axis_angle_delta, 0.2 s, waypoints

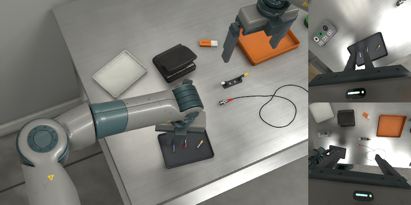R 622 -320 1130, 0 0 -100, 0 -100 0, 128. L 530 -99 885, 0 0 -100, -37 -93 0, 24. Camera 193 143 1972, 39 -19 -90, -34 -94 5

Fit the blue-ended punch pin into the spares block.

right position: 0.0 0.0 0.0; rotation: -0.41 -0.91 0.02 0.1
left position: 0.1 -0.1 -0.8; rotation: -0.32 0.65 0.69 0.7
